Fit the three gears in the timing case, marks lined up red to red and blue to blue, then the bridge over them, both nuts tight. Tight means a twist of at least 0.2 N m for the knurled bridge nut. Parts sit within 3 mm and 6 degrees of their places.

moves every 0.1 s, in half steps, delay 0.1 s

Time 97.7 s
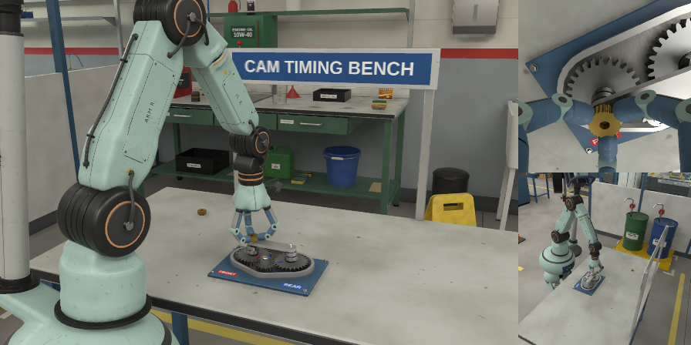C517 R493632528501600501519501402022t500481632i518506632m486512632e458501485

R501498501500520500500i476496484m514480483
R500500500501520499500
R500500500501520499500i476497484m514478482
R500500500500514500500
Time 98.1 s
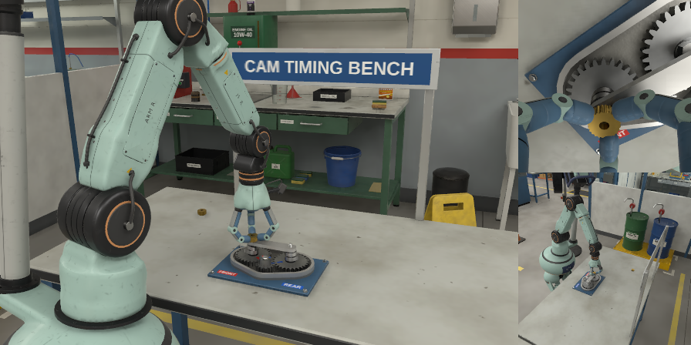C517 R493632528501600501502501400022t500481632i518505632m486513632e458501485

hold
Ri476499484m514477482
hold
Rt500512492i482496488m513482486
Rt500504498i493499497m505494497
Rt500499500i501500500m499500500
R501498501t500497500i503502500m497502500
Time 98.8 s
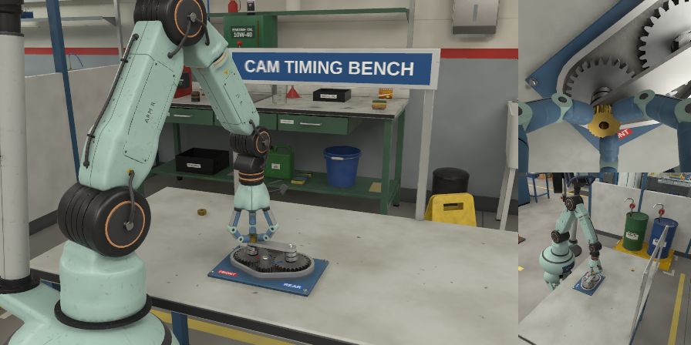C517 R493632528500600501499501400022t500481632i518506632m486513632e458501485

Rt500495500i504503500m495502500
R500500500t500487501i509508500m488504500
Rt500490501i507508501m489502500
Rt500494501
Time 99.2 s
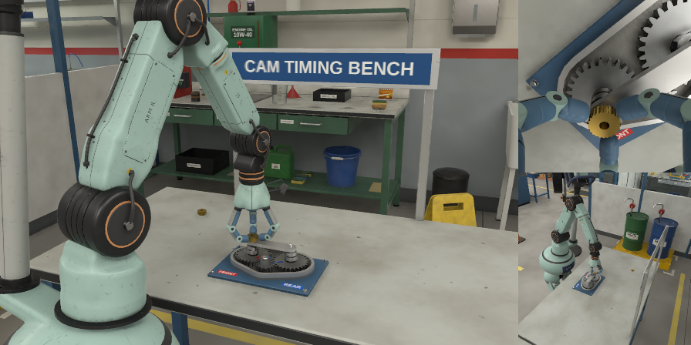C517 R493631528501600501498501400033t500475632i522509632m481515632e458501485

R500498500t500499500m497499501
R500490500m499499500
R499482501i500501500
R497474506500496500500
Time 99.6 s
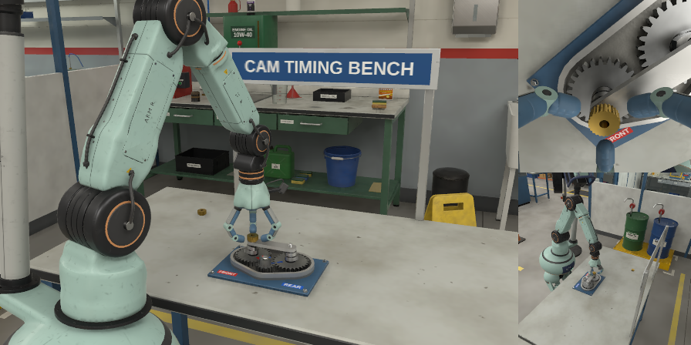C517 R493630528501600501498501400046t500468633i527515633m473516633e457500484

R494468514500486500500
R484470535500464500500
R472478554500442500500
R464484576500424500500
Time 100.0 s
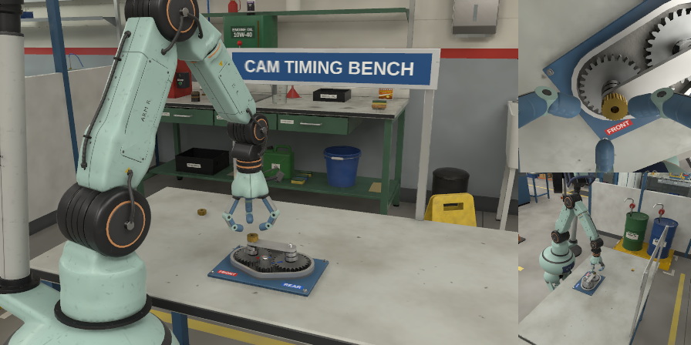C517 R490624534501600501518501402046t500468633i527515633m473516632e454499484

R458488587499412501500
R454490594499406501500
R454494596501406501500
R455498595501406501500
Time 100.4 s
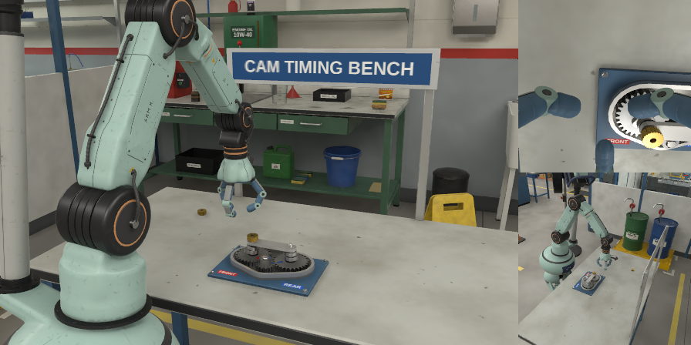C517 R482621551501600499570499428046t500468633i527515633m473516632e452502491

R452502598501404501500
R452504595501406501500
R452506598501404501500
R454510596501404501500
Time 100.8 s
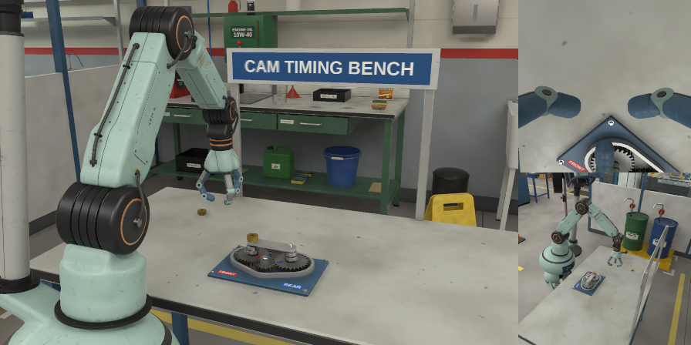C517 R470621575501600499600499502046t500468633i527515633m473516632e449512507

R454512594501406501500
R455516595501406501500
R455522595501404501500
R457528588501406501500
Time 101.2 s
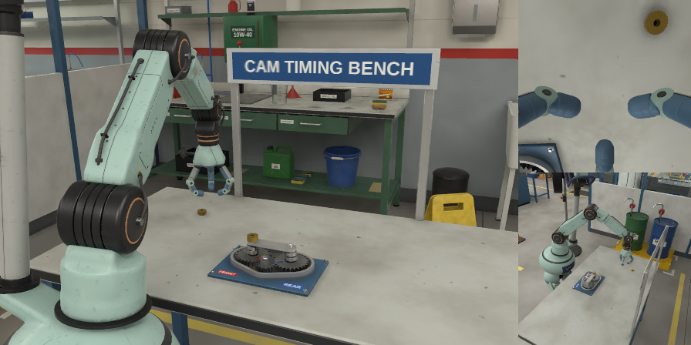C517 R461624593501600499579500561046t500468633i527515633m473516632e447521518

R460534580503406503500
R470538562503408503500
R479540542503416500500
R490532524503440500500
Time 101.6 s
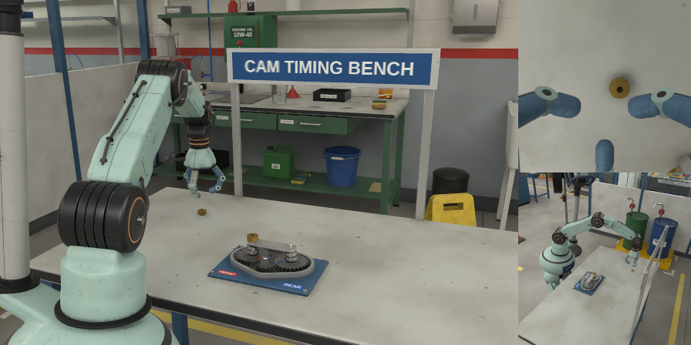C517 R453631610500600499519501598046t500468633i527515633m473516632e443537530

R496522510501462501500
R500512503500480500500
hold
hold
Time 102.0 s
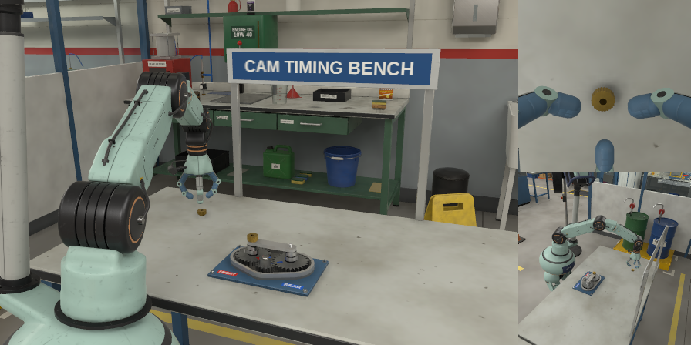C517 R452637614500600499486501599046t500468633i527515633m473516632e442543533

hold
R503508500t500504500i497498500m503498500
R503516500
R504526502
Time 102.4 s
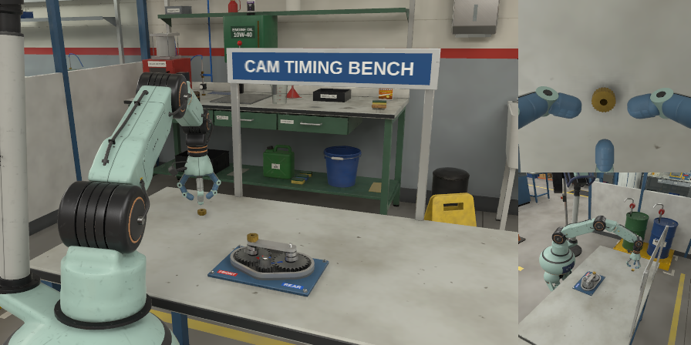C517 R452638614500600500486500599042t500471633i525514633m475514632e442543533

R504532502t500502500
R503536500t500504498i496498498m504498498
R500532500t500501500i499500500m501500500
R500524500
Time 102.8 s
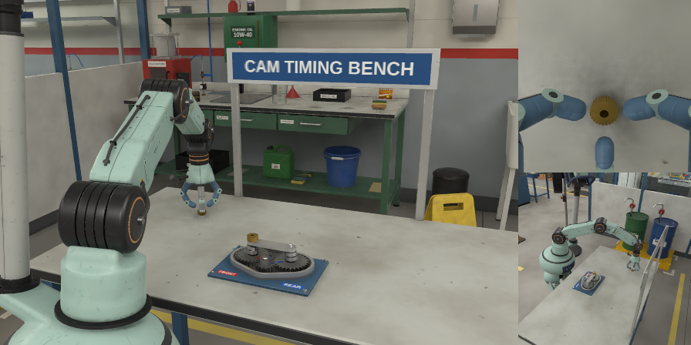C517 R452645614500600500486500599036t500474632i523513632m477513631e443546535

R500516500
R500508500m499500501
Rt500499500
hold
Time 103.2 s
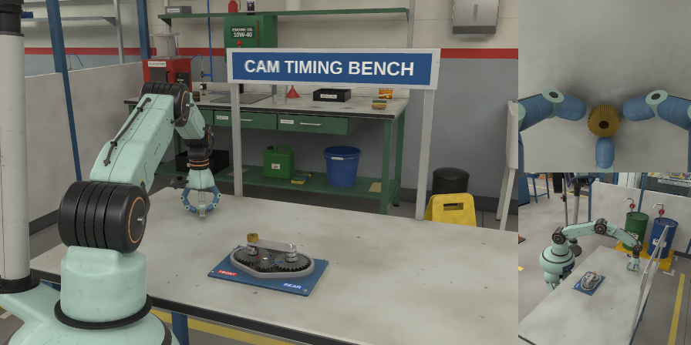C517 R452648614500600500486500599038t500473633i523513632m477513633e443548535

hold
Rt500505500i496498500m504498500
hold
Rt500505500i496497500m504498500
Rt500503500i496497500m504497500
Rt500503500i496497500m504497500
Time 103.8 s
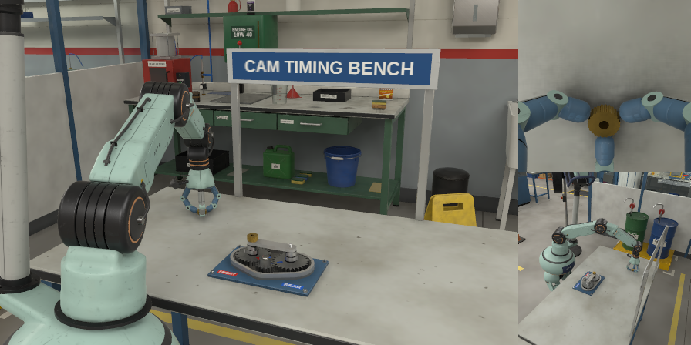C517 R452648614500600500486500599030t500478633i519512632m480512633e443548535

Rt500503500i496498500m504497500
Rt500499500i499500500m501500500
Rt500505496i492495494m509495494
Rt500511492i484491487m517491487
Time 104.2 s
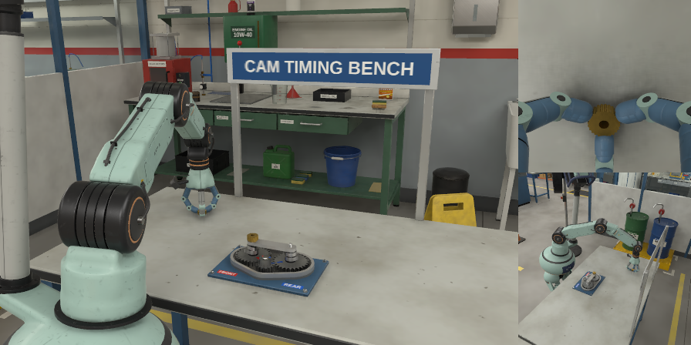C517 R452648614500600500486500599025t500479633i517510633m482510633e443548535

Rt500516489i479488482m522488481
R500496500i480489484m520488483
R500488500t500511494i484492489m516490488
R501478499t500510495i486493491m514491490
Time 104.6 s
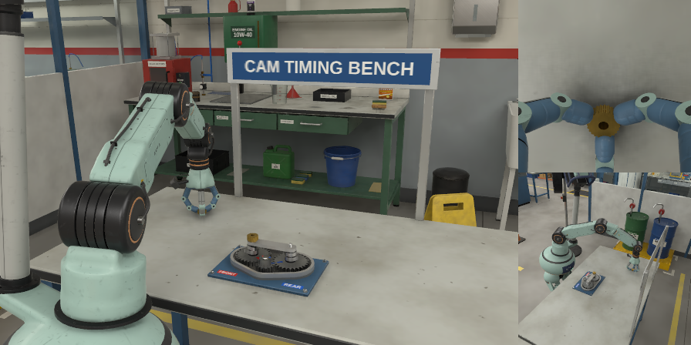C517 R452647614500600500486500599022t500480631i516508631m484509632e443548535

R501468499t500510494
R509454489500492500500
R521440469500480500500
R537434443501466501500i485492489m515490488
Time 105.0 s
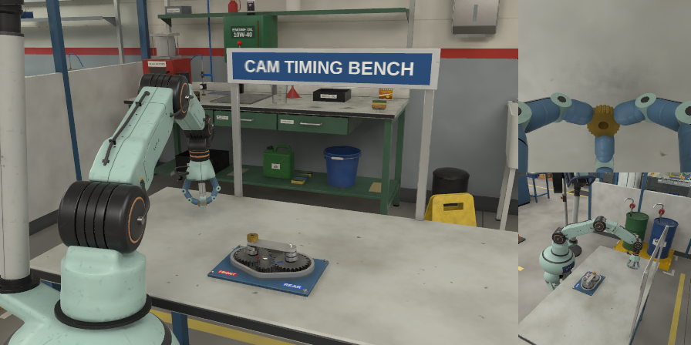C517 R454639612500600500482500598022t500480632i516508631m484509632e443544533

R552438418500454500500
R565448403499448501500t500512492i483491487m517489486
R566462398499446501500t500514491i481490485m519488484
R569470396499446501500t500515490i480489484m520488483
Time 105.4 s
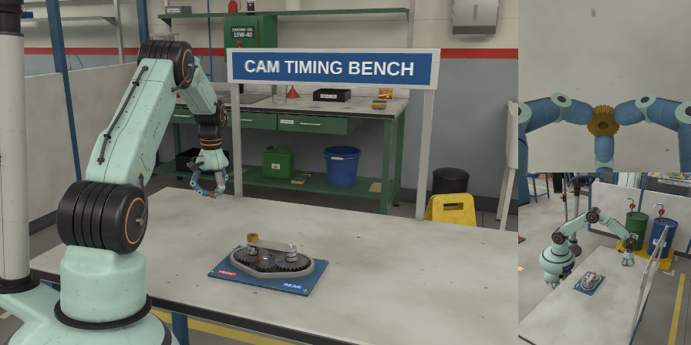C517 R467626591500600501445499583022t500480631i516509631m484509632e450520516

R569476393499446499500
R571482391499444499500
R571486391497444500500
R571490394497446500500
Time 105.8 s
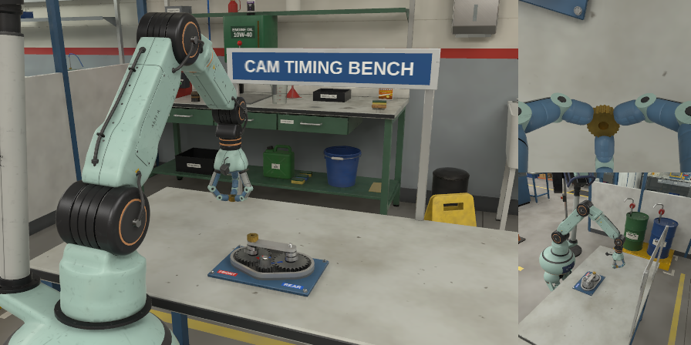C517 R481622570500600501418499558022t500480631i516509631m484509632e453511504

R570494397500446500500
R571498394500446500500
R571500394497446500500
R572504393499446499500
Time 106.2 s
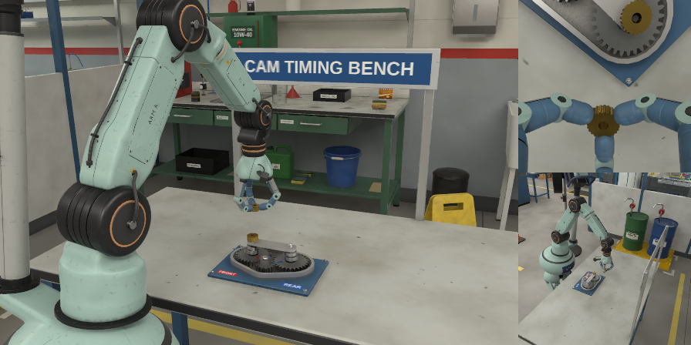C517 R496620547499600501402499520022t500480631i516509631m484509632e457504491

R571508394499446499500
R563514404499446499500
R554518418499448499500
R540520443499458499500
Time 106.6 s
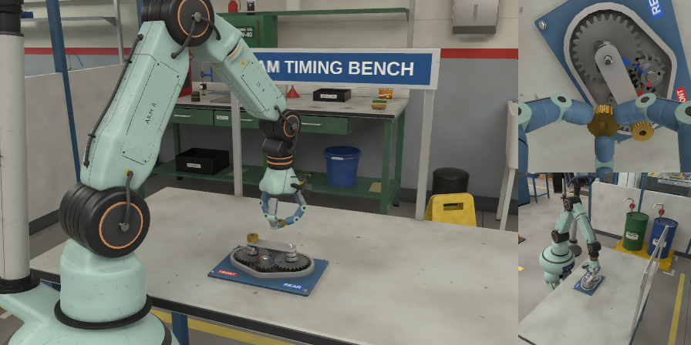C517 R512623523500600501403500474022t500480631i516509631m484509632e463501482

R522520468499472499500
R510516485499484499500
Rt500513492i482490487m518488485
Rt500510494i486493490m514490489
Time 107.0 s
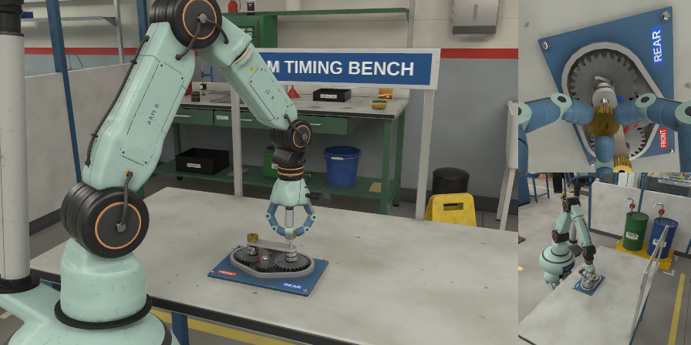C517 R516626518500600500408500461022t500480631i516509631m484509632e465502481

hold
R500500500
R500504500
R499510499
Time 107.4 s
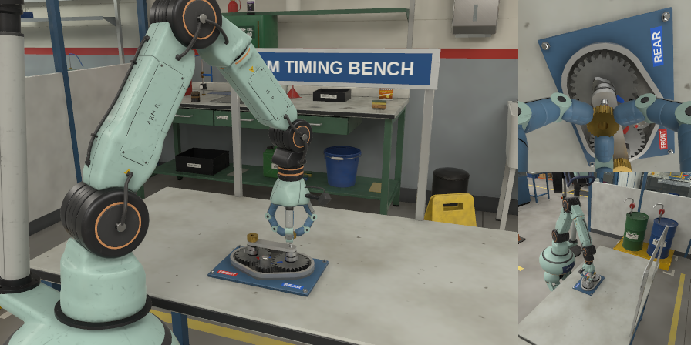C517 R516626518500600500408500461022t500480632i516509631m483509632e465502481

R499512499501500499500
R500510500
R500510500
R500508500
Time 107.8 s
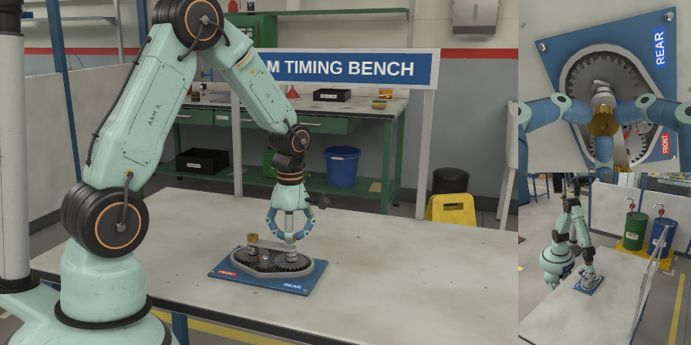C517 R515629518501600501408501461022t500480632i516509631m483509632e466503482

R500508500
R500508500
R499506501i485492490m515490488
hold
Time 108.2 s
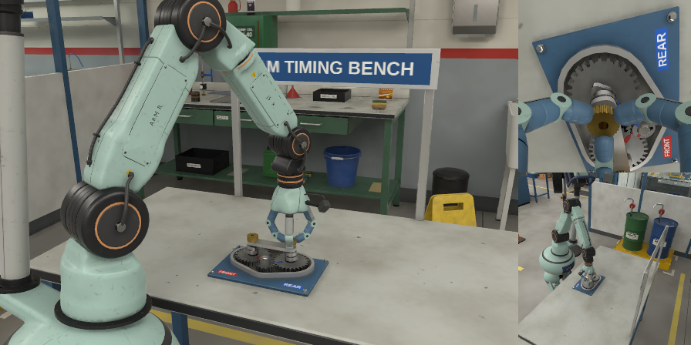C517 R516630518501600501408501461022t500480632i516509631m484509632e467504483

Rt500512492i483491487m517489486
Rt500514491i481490485m519488484
Rt500515491i480489485m520487483
R499504501500512500500
R499504501499532501500
R499504501499560501500
R499504501500592500500
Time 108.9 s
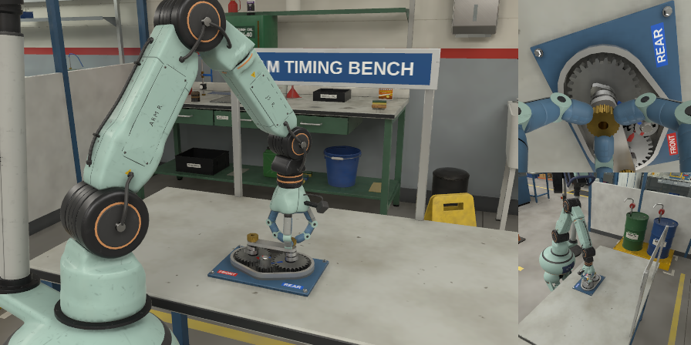C517 R515630518501600500403501477022t500480631i516508631m484509632e467504483

R499504501500610500500
R500504500500616500500
R500504500501614501500
R500504500501614501500
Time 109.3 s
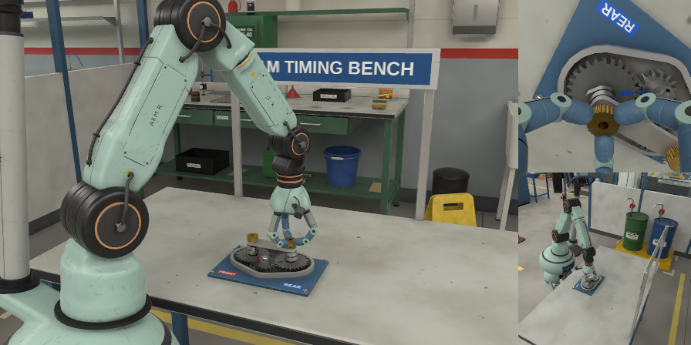C517 R515630518501600501417501555022t500480631i516508631m484509632e467504483

R500504500499616501500
R500504500499616501500
R500502500501614501500
R500502500501618501500
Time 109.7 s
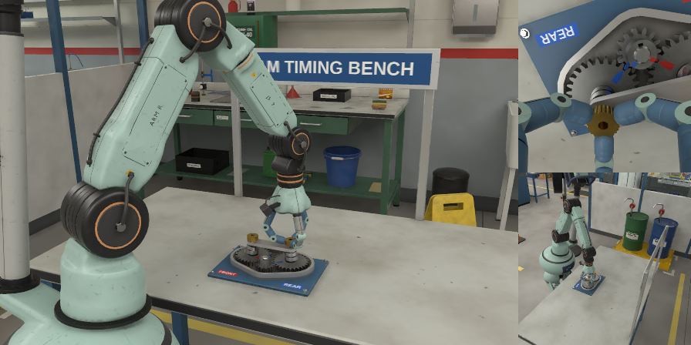C517 R516630518501600500476500597022t500480631i516509631m484509632e467504483

R499502499500616500500
R499502499500612500500
R499502499500612500500
R499502499500614500500
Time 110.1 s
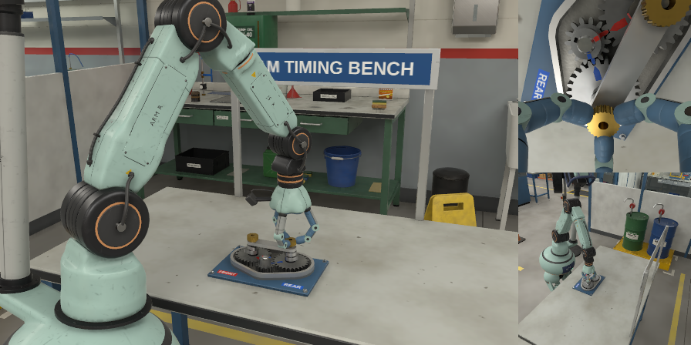C517 R516630518501600501568499573022t500480632i516509632m483509632e467504483

R499502499501614501500
R499502499501614501500
R497502500500616500500
R497502500499614501500
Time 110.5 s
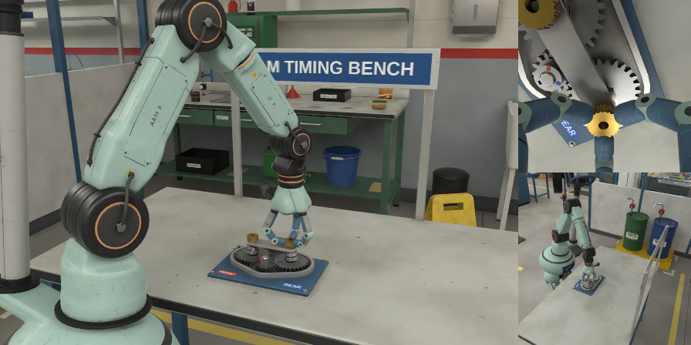C517 R516631518501600501600499506022t500480632i516509632m484509632e467504483

R497502500500612500500
R497502500500616500500
R497502500500614500500
R497502500500612500500
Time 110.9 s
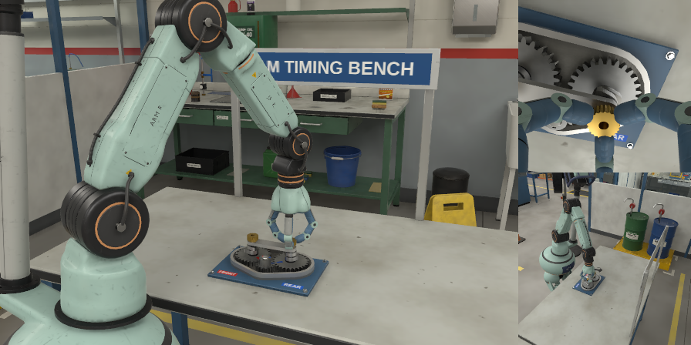C517 R516631518501600501560500420022t500480632i516509632m484509632e467504483

R499502501500612500500
R499502501500614500500
R499502501500614500500
R499502501500616500500
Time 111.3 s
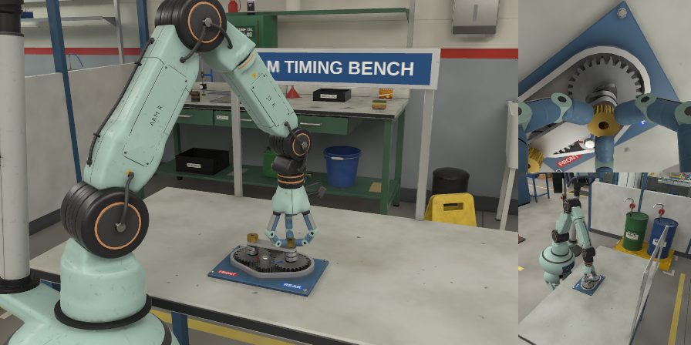C517 R516631518501600501479501402022t500480632i516509632m484509632e467504483

R499502501499588501500
R499502501499542501500
R499502501500510500500
hold
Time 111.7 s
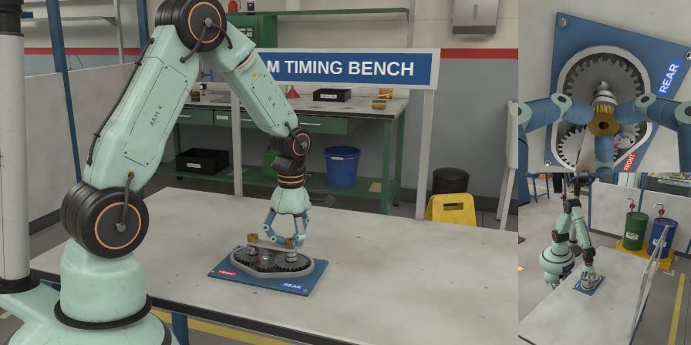C517 R516631518501600500434501425022t500480632i516509632m484509632e467504483

hold
R500502503500498500500t500508496i489494493m511492493
R500502503500494500500t500501500i499500500m501500500
R499502501500480500500t500498500i502501500m498501500
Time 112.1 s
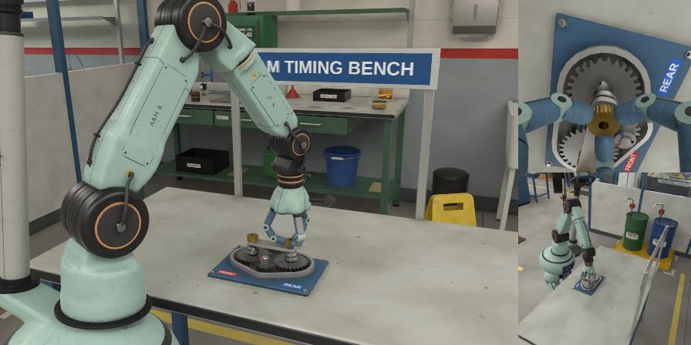C517 R516631518501600500434501425022t500480632i516509632m484509632e467504483

R499502501500462500500t500495500i504502500m496502500
R499502501500432500500
R500500500500402500500
R500500500500386500500
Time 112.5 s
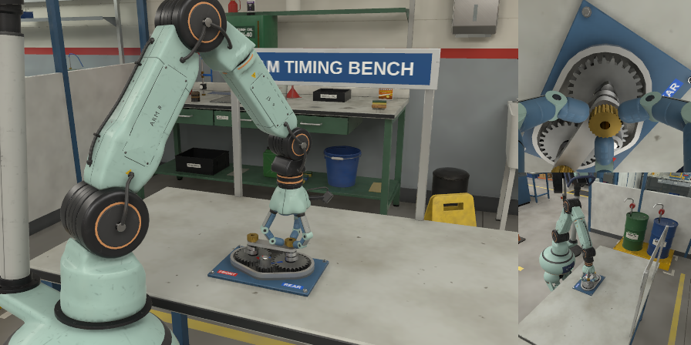C517 R515631518501600501469501405030t500476632i520511632m480511632e467504483

R500500500500384500500
R500500500500384500500i501501500m499501500
R500500500500386500500
R500500500500384500500
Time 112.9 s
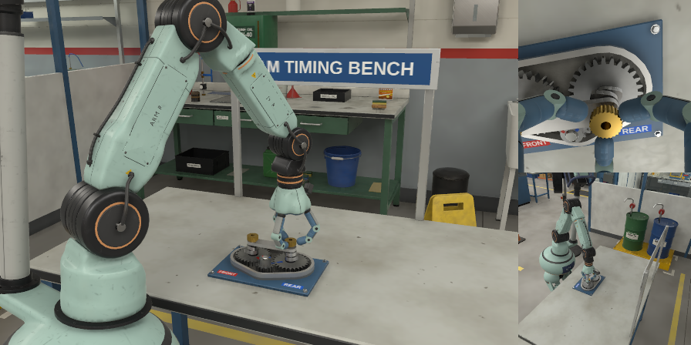C517 R515631518501600500563500422032t500475632i520511632m479512632e467504483

R500500500500388500500t500500501i501501501
R500500500500388500500
R500500500500386500500
R500500500500386500500
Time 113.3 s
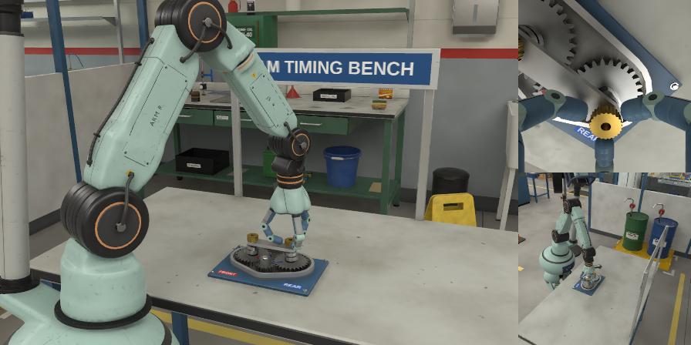C517 R515631518501600500600499497033t500475633i521512633m479512632e467504483

R500500500500386500500
R500500500500386500500
R500500500500384500500
R500500500500384500500
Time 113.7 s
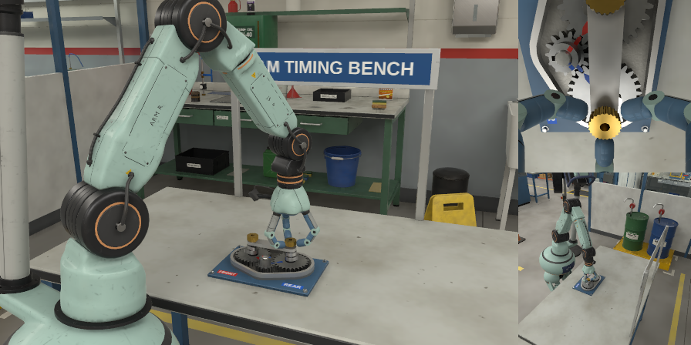C517 R515631518501600501574499567033t500475633i521512633m479512632e467504483

R500500500500384500500
R500500500500388500500
R500500500500384500500
R500500500500386500500
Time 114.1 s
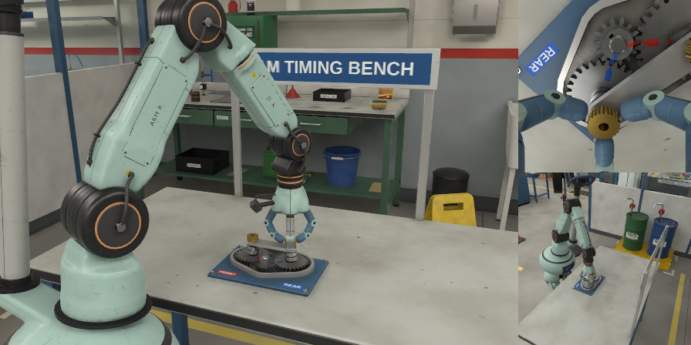C517 R515631518500600501497499600033t500475633i521512633m479512632e467504483

R500500500499384499500
R501500501499386499500
R500498500500386500500
R500500500500386500500
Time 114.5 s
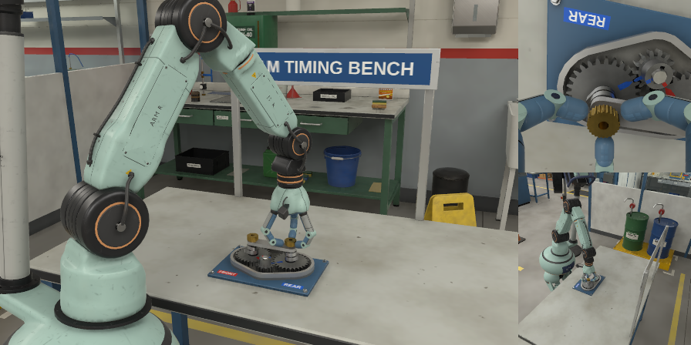C517 R515631518501600500414500552033t500475633i521512633m479512632e467504483

R500500500500386500500
R500500500500386500500
R500500500500394500500
R500500500500432500500
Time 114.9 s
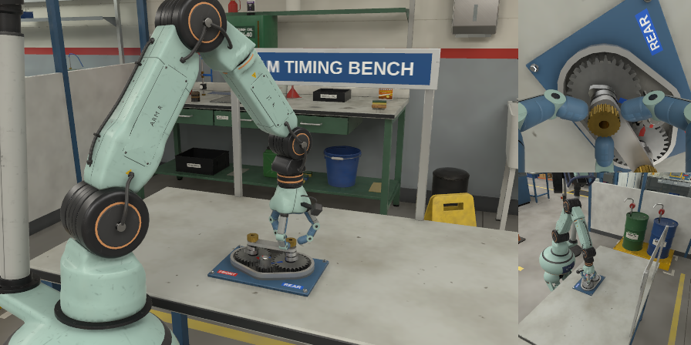C517 R515631518501600500402501480033t500475633i521512633m479512632e467504483

hold
hold
hold
Rt500505500i495497500m504498501
hold
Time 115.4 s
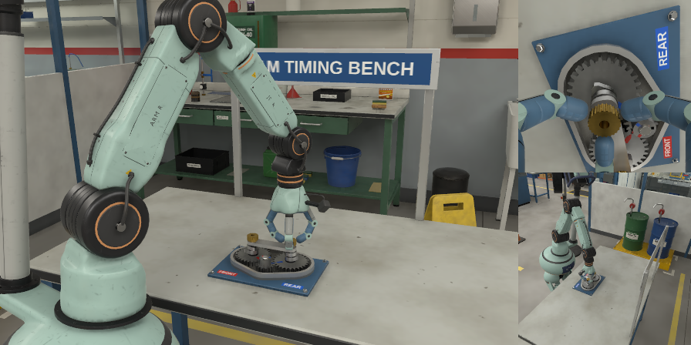C517 R515631518501600500408501461033t500475633i521512633m479512632e467504483

R500500500500504500500t500505500m504498500
R500500500500508500500t500499500m505497500
R500500500500516500500t500502498i495497497m505497497
R500500500500532500500t500508494i487493490m512493491
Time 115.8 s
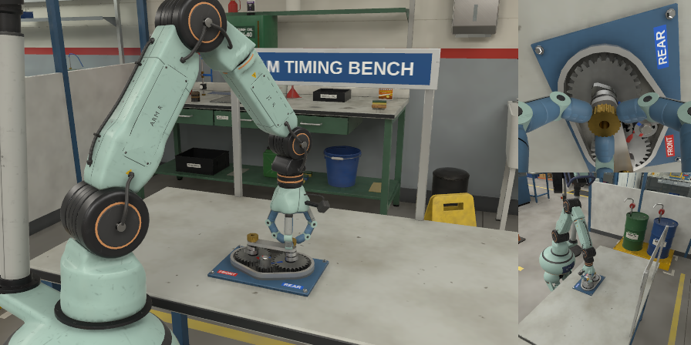C517 R516631518501600500406501465025t500479633i518510633m483510633e467504483

R500500500500566500500t500512492i483491487m515491488
R500500500500598500500t500511494i485492489m513492490
R500498500500610500500i485492489m514492489
R500498500500612500500t500512493i483491488m515490488
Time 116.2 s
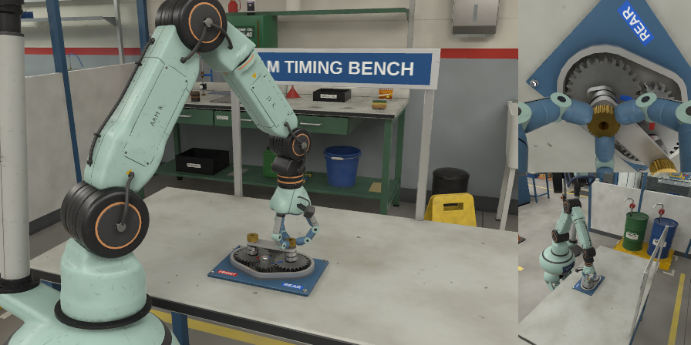C517 R516631518501600500405501532022t500480632i516509632m484509632e467504483

R500498500500614500500t500513492i482490486m517490486
R500498500500616500500i481490486m517489486
R500498500500614500500i482490486
R499498499500614500500t500512492
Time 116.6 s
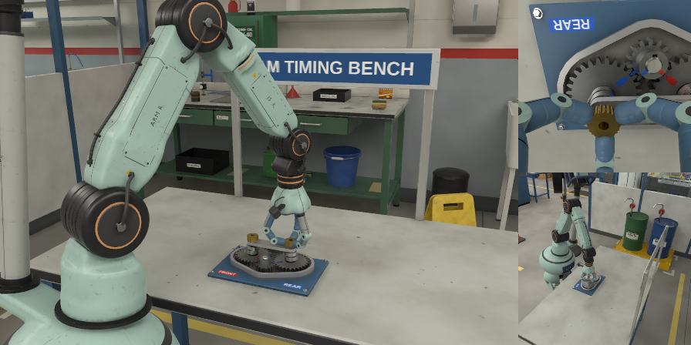C517 R516631518501600500463500593022t500480632i516509632m484509632e467504483

R499498499500616500500i482491487m517490487
R499498499500616500500
R499498499501614501500
R499498499501616501500t500511493i483491487m516490487
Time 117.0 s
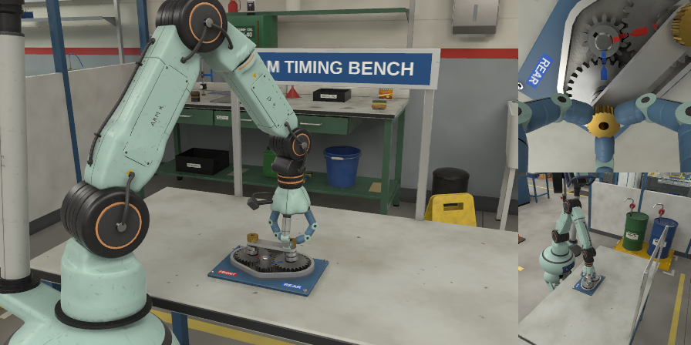C517 R516631518501600500548499588022t500481631i516509632m484509632e467504483

R499498499500616500500
R499498499500616500500i484491488m516490488
R497498500500614500500
R497498500500616500500
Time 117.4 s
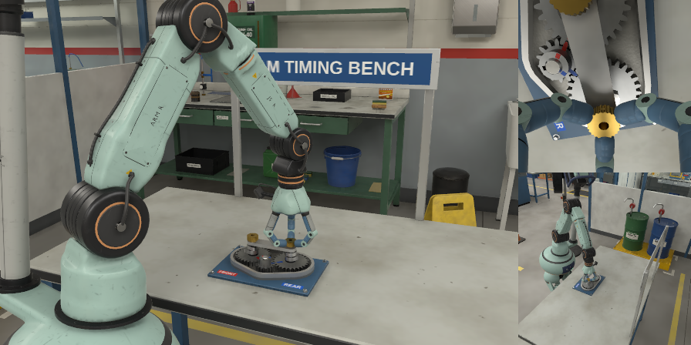C517 R516631518501600501595499530022t500480632i516509632m484509632e467504483

R497498500500616500500
R497498500500616500500
R497498500500616500500
R499498501500614500500
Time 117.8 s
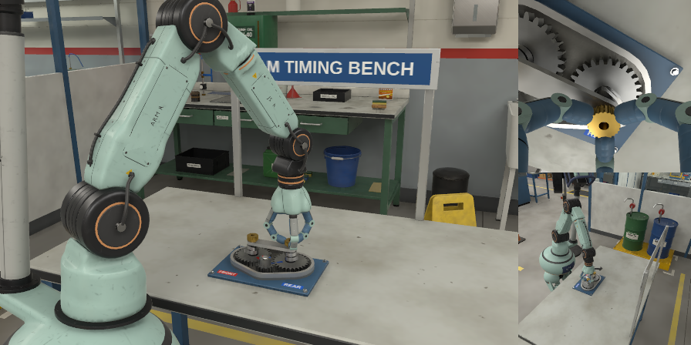C517 R516631518501600500584500446022t500481632i516509632m484509632e467504483

R499498501500616500500
R499498501500614500500
R499498501500616500500
R499498501500614500500
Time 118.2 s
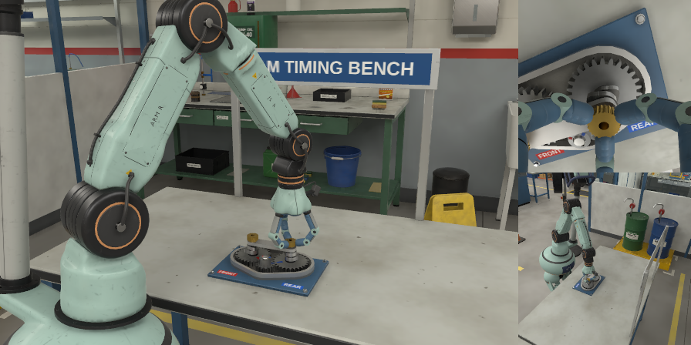C517 R516631518501600500501500400022t500480632i516509632m484509632e467504483

R499498501500614500500
R499498501500608500500
R500498503500568500500
R500498503500524500500
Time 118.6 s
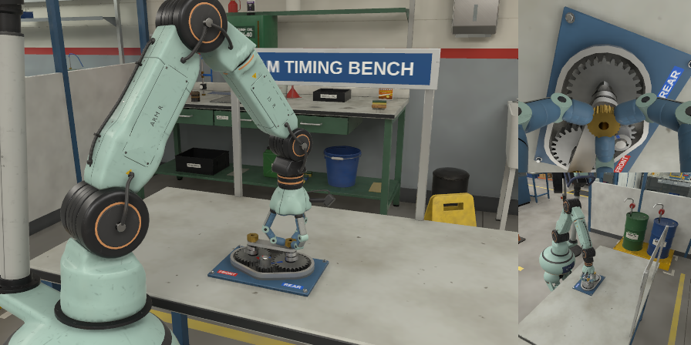C517 R516631518501600500435501424022t500481632i516509632m484509632e467504483

hold
hold
R500498500500496500500t500508495i487493491m511492491
R500498500500492500500t500503499i495497498m504497498
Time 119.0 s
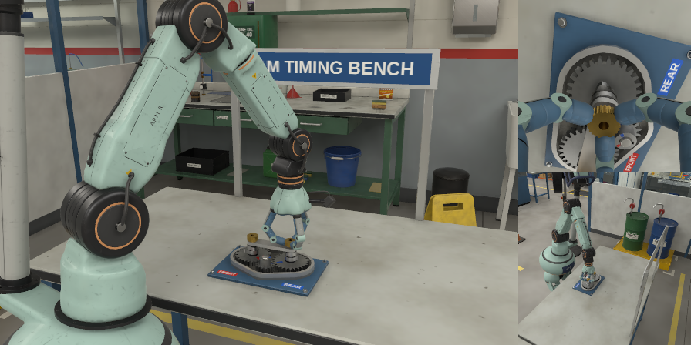C517 R516631518501600500434501424022t500480632i516509632m484509632e467504483

R500498503500480500500t500499500i501500500m499501500
R500498503500464500500t500497500i503501500m498502500
R500500500500432500500t500496500i503501500m497502500
R500500500500400500500i502501499
